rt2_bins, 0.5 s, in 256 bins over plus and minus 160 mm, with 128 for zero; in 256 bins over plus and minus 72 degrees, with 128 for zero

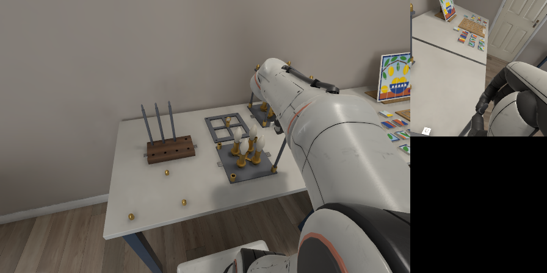R 426 -280 1054, 20 -9 -98, -19 -98 5, 0, tips 25 51 154, 26 79 156, 9 64 89, -14 61 80, -31 60 72. Base. Head -14 43. Camera 21 135 1497, 71 -18 -68, -25 -97 0

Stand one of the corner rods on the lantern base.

0 128 128 118 128 128 128 255 127 120 131 127 136 132 128 128 128 128 128 128 128 128 128 128 128 128 128 128
